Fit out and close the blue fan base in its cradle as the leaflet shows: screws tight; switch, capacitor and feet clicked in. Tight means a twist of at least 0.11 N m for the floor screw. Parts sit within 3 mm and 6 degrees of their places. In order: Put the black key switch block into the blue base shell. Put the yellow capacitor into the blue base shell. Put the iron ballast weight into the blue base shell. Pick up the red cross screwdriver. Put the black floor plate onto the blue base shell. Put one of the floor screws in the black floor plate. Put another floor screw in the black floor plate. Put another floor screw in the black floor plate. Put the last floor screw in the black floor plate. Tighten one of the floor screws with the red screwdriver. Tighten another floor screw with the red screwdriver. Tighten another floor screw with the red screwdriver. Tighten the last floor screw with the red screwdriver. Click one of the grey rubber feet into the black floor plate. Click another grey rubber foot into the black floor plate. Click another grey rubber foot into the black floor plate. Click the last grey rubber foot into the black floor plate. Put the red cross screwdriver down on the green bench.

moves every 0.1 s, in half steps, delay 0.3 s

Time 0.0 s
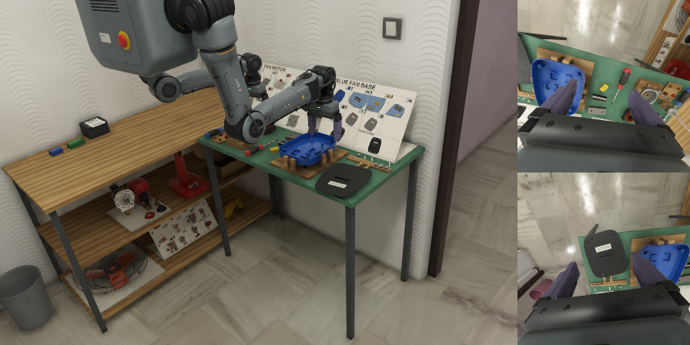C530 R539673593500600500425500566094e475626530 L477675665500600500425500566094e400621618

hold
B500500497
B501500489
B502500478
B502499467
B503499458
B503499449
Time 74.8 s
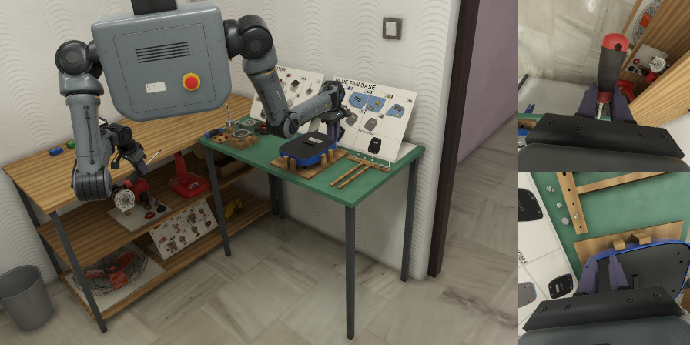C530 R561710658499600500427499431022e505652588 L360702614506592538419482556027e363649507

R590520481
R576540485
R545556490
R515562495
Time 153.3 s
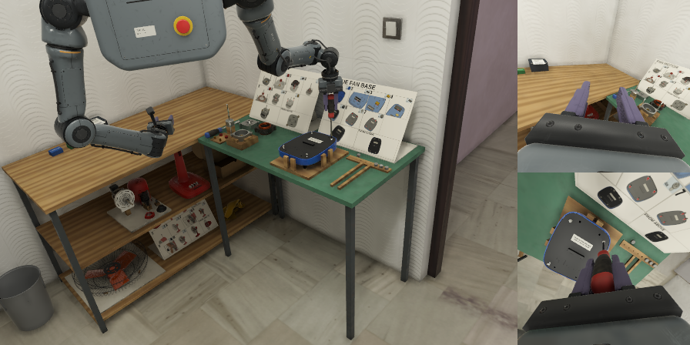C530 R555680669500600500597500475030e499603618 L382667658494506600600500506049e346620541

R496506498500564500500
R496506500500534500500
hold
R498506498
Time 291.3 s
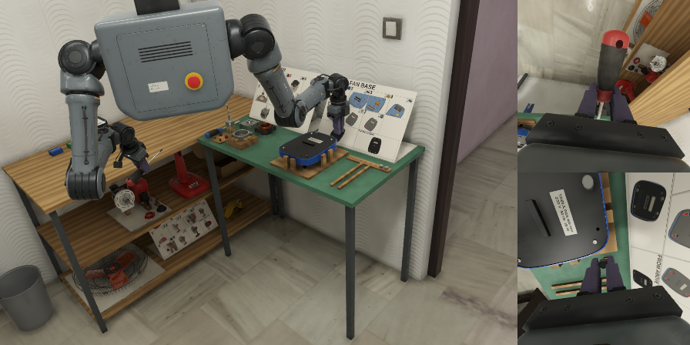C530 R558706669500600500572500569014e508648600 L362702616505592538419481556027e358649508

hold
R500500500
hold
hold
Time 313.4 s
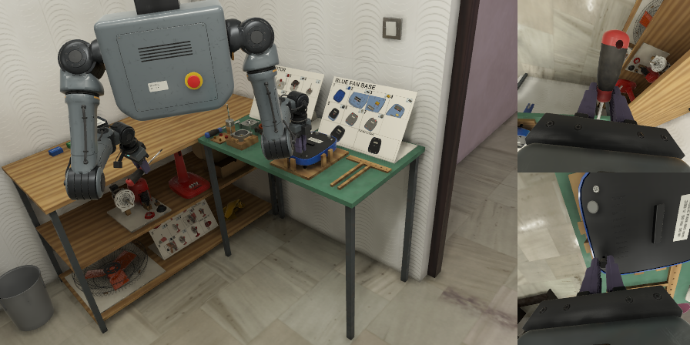C530 R519711639500600500572500569014e496658557 L362702616505592538419481556027e357649508

R500510500
R500510500
R500512500
R498512500
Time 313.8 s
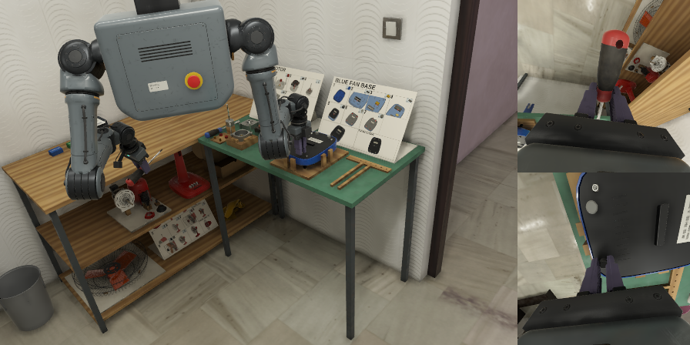C530 R519713639500600500572500569014e493658557 L362702616505592538419481556027e357649508

R500492502
hold
hold
hold
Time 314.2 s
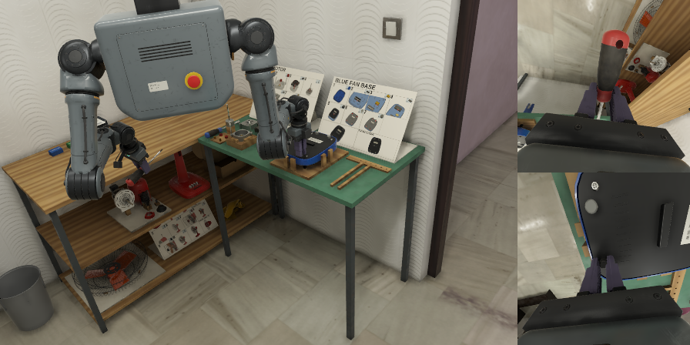C530 R519714639500600500572500569014e493658558 L362702616505592538419481556027e357649508

hold
R500500500
hold
R498502502
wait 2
R498502500
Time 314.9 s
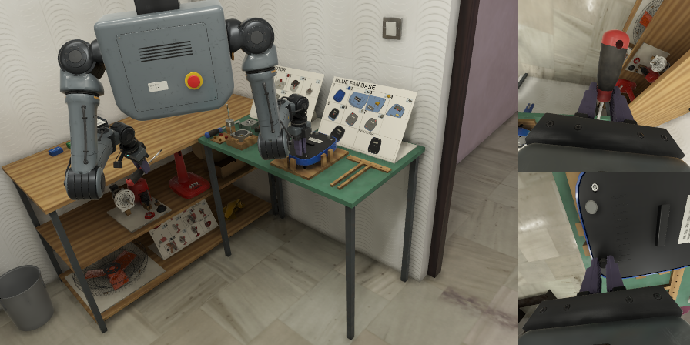C530 R519713639500600500572500569014e493658557 L362702616505592538419481556027e357649508

R500502498
hold
R502500500
hold
R502500502
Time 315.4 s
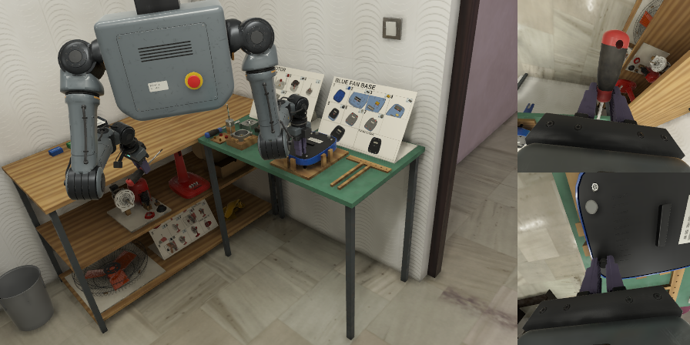C530 R519714639500600500572500569014e493658557 L362702616505592538419481556027e357649508

hold
R500498504
hold
R500500502
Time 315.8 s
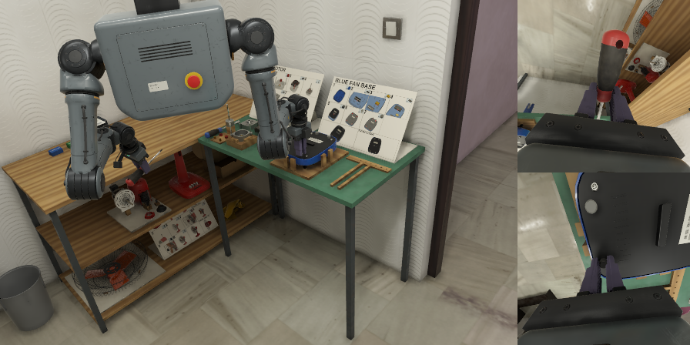C530 R519714639500600500572500569014e493658558 L362702616505592538419481556027e357649508

R500504500
R500508500
hold
R500504502
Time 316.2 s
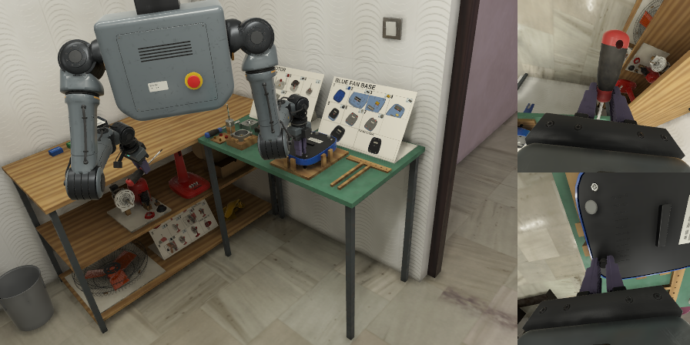C530 R519714639500600500572500569014e493658558 L362702616505592538419481556027e357649508

hold
hold
R500500502
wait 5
R500500500
hold
R500500500500500500515
R500500500500500500513
hold
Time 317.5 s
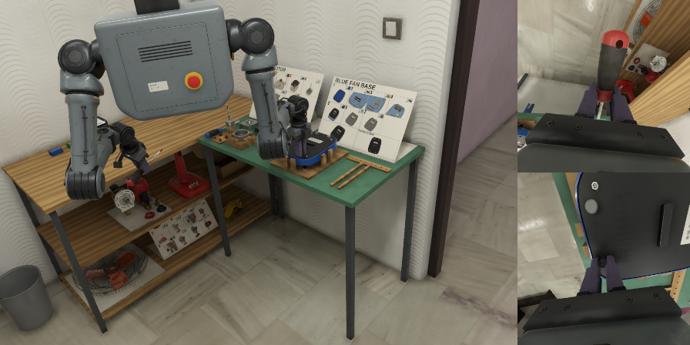C530 R519715639500600500572500569014e492658558 L362702616505592538419481556027e357649508

hold
hold
hold
R500496502
R500482502
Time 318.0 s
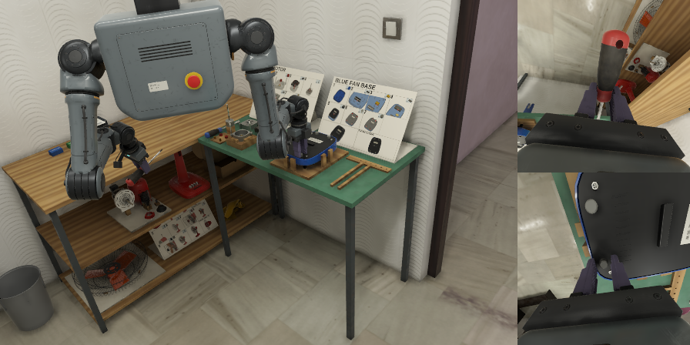C530 R519715639500600500572500569027e492658558 L362702616505592538419481556027e357649508

R500466500
R500454500
R500450500
R500456500
R500470500
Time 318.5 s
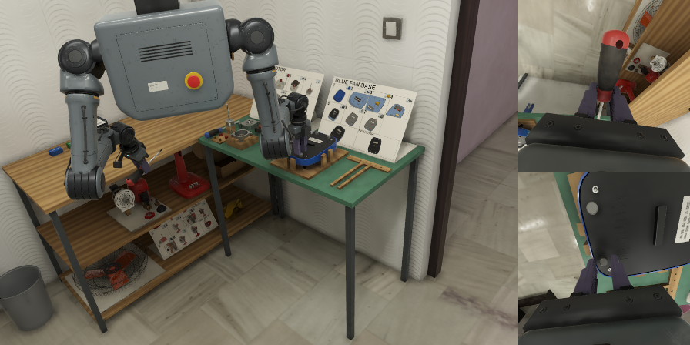C530 R519709639500600500572500569027e498657556 L362702616505592538419481556027e357649508

R500486500
R500496500
hold
hold
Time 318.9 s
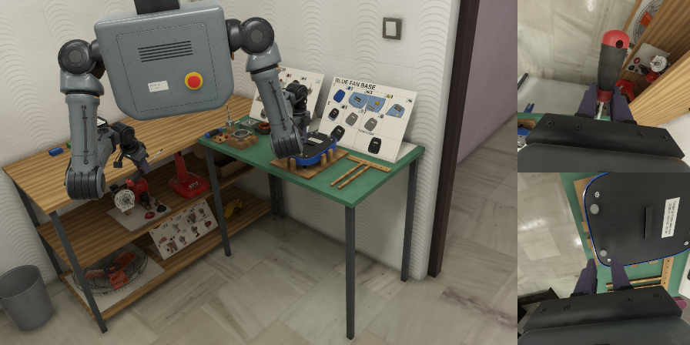C530 R519701639500600500572500569027e504656556 L362702616505592538419481556027e357649508

B500500499
B500500494
B500501484
B501501473
B501501463
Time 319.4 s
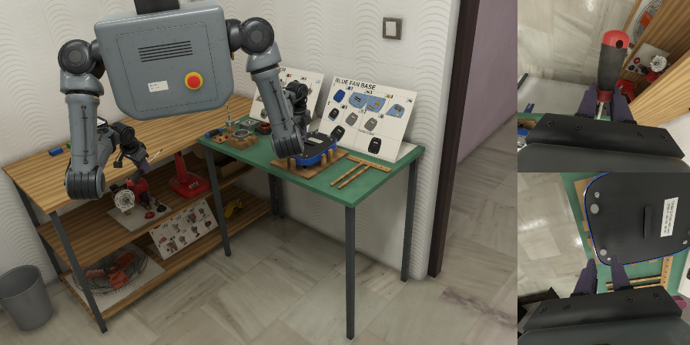C530 R519701639500600500573500568027e504656555 L362702616505592538420481556027e357649509

B501502454
B501502446
B501502438
B501502432
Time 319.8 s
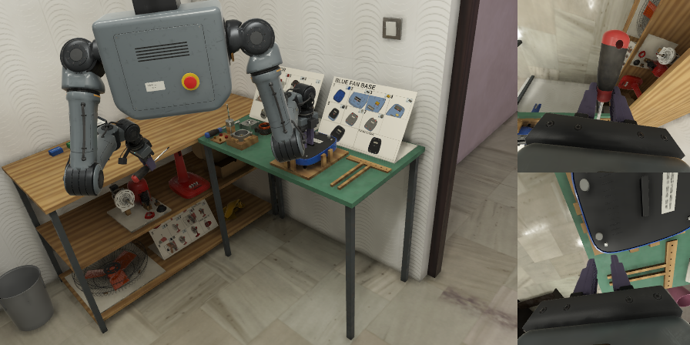C530 R527701631500600500579500562027e504656550 L368702622509592538425481563027e354649514

B501503427
B501503424
B502503422
B502503422
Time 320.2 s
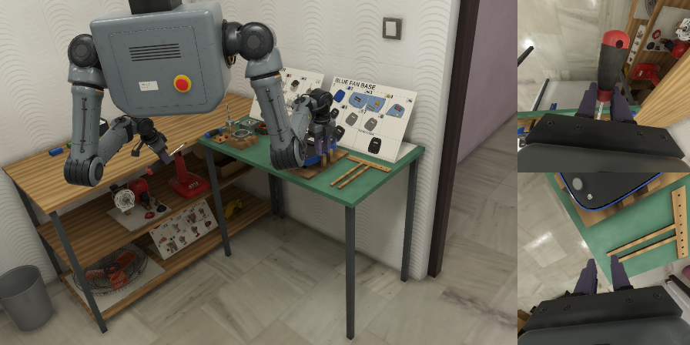C530 R542701607500600500590500543027e502656532 L386702634517592535441481578027e347649533

B502503423
B501502425
B501502429
B501502435
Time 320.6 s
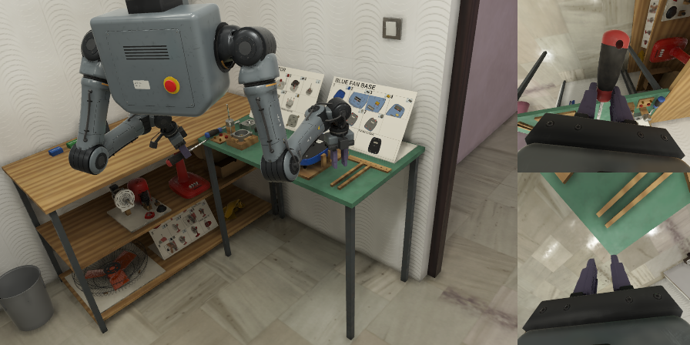C530 R552701579500600500598500520027e495656516 L406702642525592530461481590027e345649553

B501502442
B501502449
B501502457
B501501467
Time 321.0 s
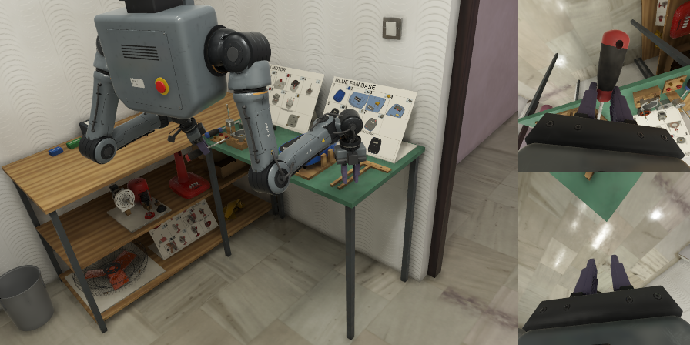C530 R555701556500600500600500502027e489656505 L423702645530592525478481596027e347649566

B500501478
B500501488
hold
hold
